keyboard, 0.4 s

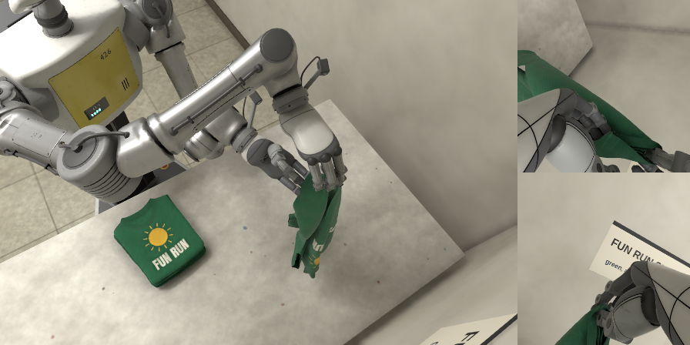R 152 611 310, 31 89 -34, 30 -43 -85, 0, tips 20 55 130, 28 64 137, 6 57 135, -11 53 132. L 114 665 327, 48 -37 -80, -63 -78 -2, 43, tips 14 -21 134, 25 -80 135, 6 -80 135, -11 -81 131. Base. Camera 1165, 3 89 46, 100 -3 0

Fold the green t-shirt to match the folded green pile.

L> d1 r2 s2 i3 q2 j3 x1
